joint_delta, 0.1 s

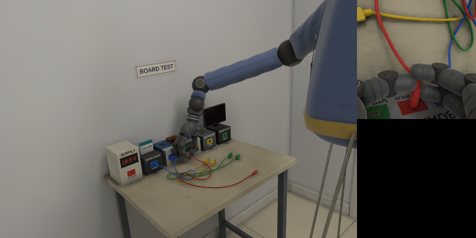R joints 52 47 -73 83 -59 -3 37, 787 -270 37, 8 41 -91, 19 89 42, 0, tips 0 -10 156, 15 1 158, -15 13 160. Torso joints 915. Base. Camera 53 648 585, 60 -74 -29, -79 -60 -10

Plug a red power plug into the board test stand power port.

R505496501487497505496500t500521484i500485489m500478487 B500500500
